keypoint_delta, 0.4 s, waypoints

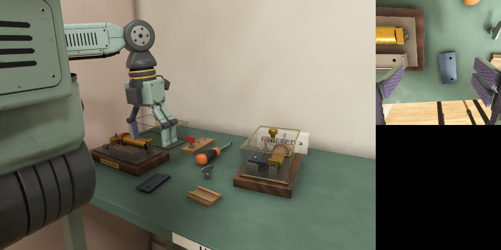R -97 223 656, 7 100 0, 81 -6 -58, 104. Base. Camera 1143, -1 28 96, 100 3 0

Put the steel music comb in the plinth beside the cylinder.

R507514476473499436519501565 B500500500
